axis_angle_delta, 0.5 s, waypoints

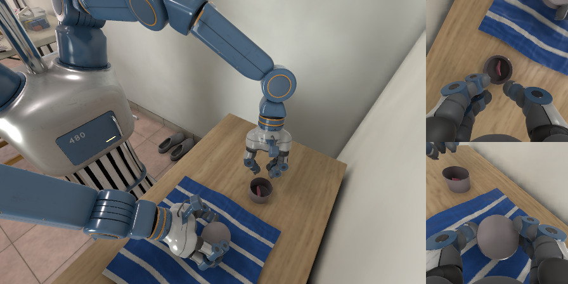R 675 20 62, 58 58 -57, 77 -62 16, 54, tips 0 -39 116, 15 31 116, -15 43 118. L 672 228 90, 20 -27 -94, -79 -61 0, 17, tips 0 20 116, 15 -19 117, -15 -19 117. Camera 785 -110 538, -45 52 -73, 76 65 0

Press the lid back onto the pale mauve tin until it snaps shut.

right position: -4.4 12.3 1.5; rotation: -0.30 0.31 -0.90 7.5; gripper: 3.8; thumb: 0.0 0.7 -0.2; index: 0.0 0.0 0.0; middle: 0.2 -1.1 -0.2
left position: -5.3 8.2 -0.2; rotation: -0.80 -0.60 -0.11 23.1; gripper: 1.8; thumb: 0.0 0.0 0.0; index: 0.0 0.0 0.0; middle: 0.0 0.0 0.0
